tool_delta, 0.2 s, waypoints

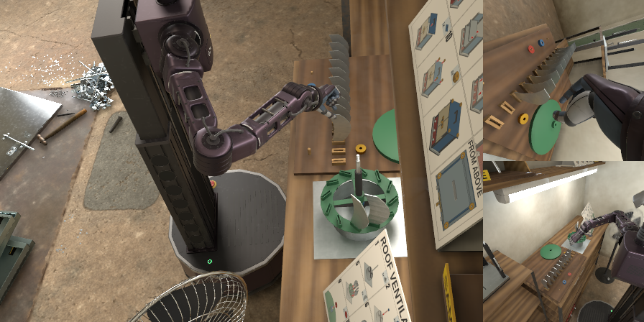R 46 1175 1077, 50 86 -8, 16 -1 99, 9, tips 13 24 104, 13 55 105, 6 37 63, -8 33 55, -18 33 50. Base. Camera 1356, -14 77 62, 98 18 0

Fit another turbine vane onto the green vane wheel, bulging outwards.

R513526515497501494499t500500500i500500500m500500500r500501499l501500500
